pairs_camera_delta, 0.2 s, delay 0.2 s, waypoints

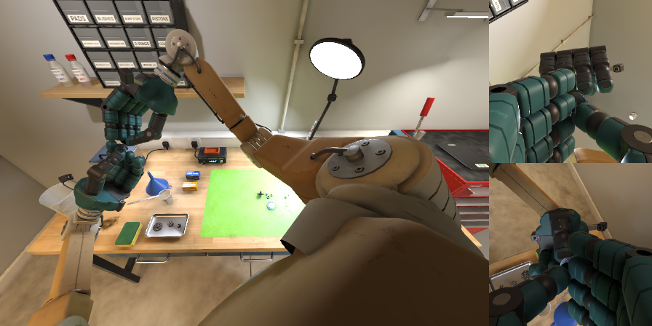R -318 -78 455, -62 77 16, -78 -63 -1, 0, tips 0 -14 181, 43 8 184, 14 8 184, -14 8 184, -43 8 184. L -354 -19 472, 56 -82 -12, 3 16 -99, 0, tips 0 15 179, 43 -6 183, 14 -6 183, -14 -6 183, -43 -6 183. Camera 731, 0 -71 -70

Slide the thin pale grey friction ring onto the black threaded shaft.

R: position x=-1 y=+2 z=+0 thumb thumb_x=+0 thumb_y=+3 thumb_z=-1 index index_x=+0 index_y=-1 index_z=+0 middle middle_x=+0 middle_y=-1 middle_z=+0 ring ring_x=+0 ring_y=-1 ring_z=+0 little little_x=+0 little_y=-1 little_z=+0 | L: position x=+0 y=+0 z=+0 thumb thumb_x=+0 thumb_y=-5 thumb_z=-2 index index_x=+0 index_y=+2 index_z=-1 middle middle_x=+0 middle_y=+3 middle_z=-1 ring ring_x=+0 ring_y=+3 ring_z=-1 little little_x=+0 little_y=+3 little_z=-1
